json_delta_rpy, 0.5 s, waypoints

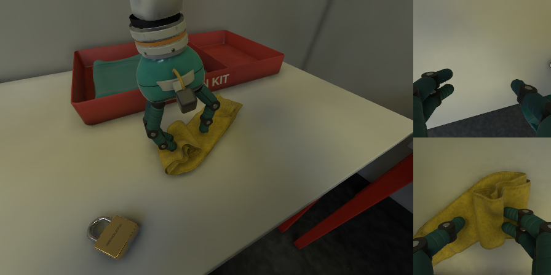R 365 -171 833, -3 -12 -99, 27 96 -12, 49, tips 0 -32 145, 12 35 146, -12 34 146. L 425 219 987, 15 -10 -98, -52 -85 1, 78, tips 0 48 146, 12 -47 147, -12 -47 147. Base. Head -40 45. Camera 170 -53 1046, 54 -45 -71, -64 -77 0

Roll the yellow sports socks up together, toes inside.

{"right": {"position": {"x": 1.8, "y": 10.4, "z": 7.9}, "rotation": {"roll": -12.9, "pitch": 3.4, "yaw": -0.4}, "grip": 0.30, "thumb": {"thumb_x": 0.0, "thumb_y": 4.5, "thumb_z": 0.4}, "index": {"index_x": 0.0, "index_y": -7.6, "index_z": 0.2}, "middle": {"middle_x": 0.0, "middle_y": -7.2, "middle_z": 0.2}}, "left": {"position": {"x": 0.1, "y": 0.3, "z": -0.2}, "thumb": {"thumb_x": 0.0, "thumb_y": -0.5, "thumb_z": 0.0}, "index": {"index_x": 0.0, "index_y": 0.2, "index_z": 0.0}, "middle": {"middle_x": 0.0, "middle_y": 0.1, "middle_z": 0.0}}, "base": {"forward": -0.2, "left": -0.1, "turn_left": 0.0}}
